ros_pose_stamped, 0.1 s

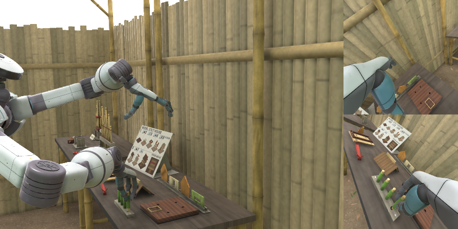R 650 -74 89, 4 3 -100, 70 71 5, 3, tips 21 47 152, 35 72 155, 8 69 153. L 759 -76 443, 0 0 -100, -100 0 0, 119, tips 21 44 130, 30 -159 130, 6 -161 132. Base. Camera 535 -1655 672, 20 97 -13, 98 -21 -3
right_pose: {position: {x: 0.6497, y: -0.0744, z: 0.0895}, orientation: {x: 0.379, y: 0.925, z: 0.023, w: 0.013}}
right_gripper: {position: 0.0032}
right_thumb: {thumb_x: 0.0213, thumb_y: 0.0469, thumb_z: 0.1523}
right_index: {index_x: 0.0350, index_y: 0.0716, index_z: 0.1551}
right_middle: {middle_x: 0.0079, middle_y: 0.0694, middle_z: 0.1533}
left_pose: {position: {x: 0.7590, y: -0.0764, z: 0.4433}, orientation: {x: 0.707, y: -0.707, z: 0.001, w: 0.002}}
left_gripper: {position: 0.1190}
left_thumb: {thumb_x: 0.0212, thumb_y: 0.0443, thumb_z: 0.1303}
left_index: {index_x: 0.0300, index_y: -0.1593, index_z: 0.1303}
left_middle: {middle_x: 0.0056, middle_y: -0.1606, middle_z: 0.1319}
base: {forward: 0.0000, left: 0.0000, turn_left: 0.000}

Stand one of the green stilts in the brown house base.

right_pose: {position: {x: 0.6734, y: -0.0710, z: 0.1073}, orientation: {x: 0.379, y: 0.925, z: 0.023, w: 0.013}}
right_gripper: {position: 0.0000}
right_thumb: {thumb_x: 0.0252, thumb_y: 0.0775, thumb_z: 0.1386}
right_index: {index_x: 0.0303, index_y: 0.0526, index_z: 0.1477}
right_middle: {middle_x: 0.0074, middle_y: 0.0558, middle_z: 0.1466}
left_pose: {position: {x: 0.7587, y: -0.0766, z: 0.4434}, orientation: {x: 0.707, y: -0.707, z: 0.001, w: 0.002}}
left_thumb: {thumb_x: 0.0207, thumb_y: 0.0447, thumb_z: 0.1305}
left_index: {index_x: 0.0299, index_y: -0.1593, index_z: 0.1303}
left_middle: {middle_x: 0.0057, middle_y: -0.1607, middle_z: 0.1318}
base: {forward: 0.0000, left: 0.0002, turn_left: 0.000}
